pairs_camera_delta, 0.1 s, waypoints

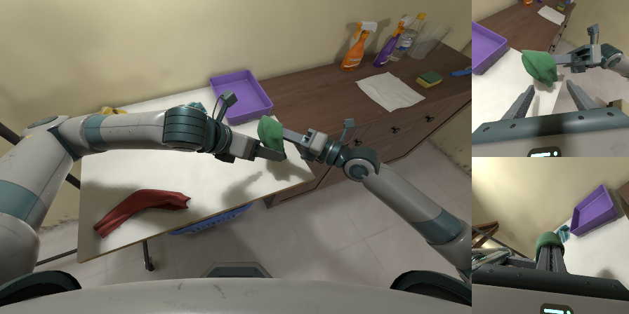R 94 -87 613, -82 -40 40, 36 18 92, 4. L 78 -15 567, 65 14 75, 69 29 -66, 85. Base. Head 0 56. Camera 1443, 0 -56 -83

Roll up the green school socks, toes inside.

R: position x=+0 y=+0 z=+0 rotation rx=+0.4 ry=-0.1 rz=-0.3 grip=-3 | L: position x=+26 y=+6 z=+27 rotation rx=-1.1 ry=-0.5 rz=-8.7 grip=+3 | base forward=+0 left=+0 turn_left=-0.1 | head pan=+0.8 tilt=-0.3
